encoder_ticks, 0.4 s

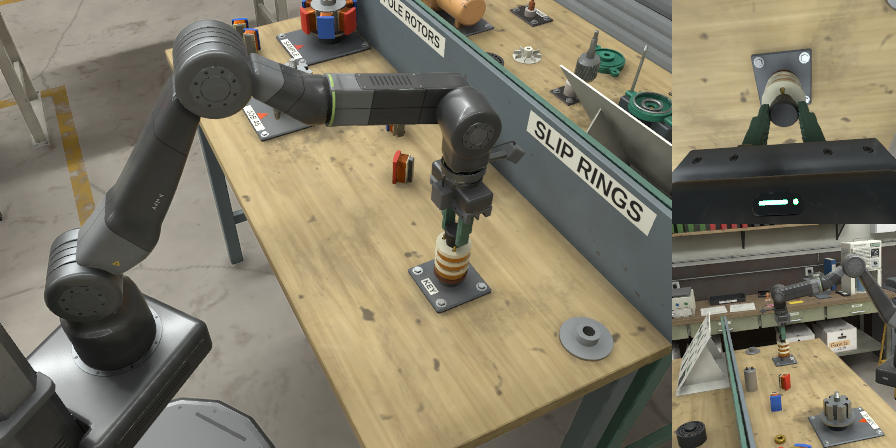R joints 49 45 54 0 80 169, 420 -509 138, 0 0 -100, -61 -79 0, 33. Torso joints 455. Camera -311 -716 903, 60 37 -71, 48 -88 -4
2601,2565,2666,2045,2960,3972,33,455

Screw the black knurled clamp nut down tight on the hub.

2600,2565,2665,2045,2962,3985,48,455
